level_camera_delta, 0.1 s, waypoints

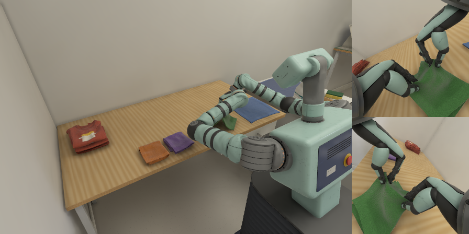R 270 662 1082, -5 96 -26, -99 -3 10, 4, tips 14 26 104, 18 41 105, 7 43 105. L 246 661 1012, 13 96 24, 83 2 -55, 4, tips 14 -27 104, 19 -42 105, 2 -44 104. Base. Camera 1523, -2 55 84, 100 4 0

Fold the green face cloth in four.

R490471481498510497496t503536482i496476486m497491495 L490471481499510497496t504465482i495525485m502508496 B500500500
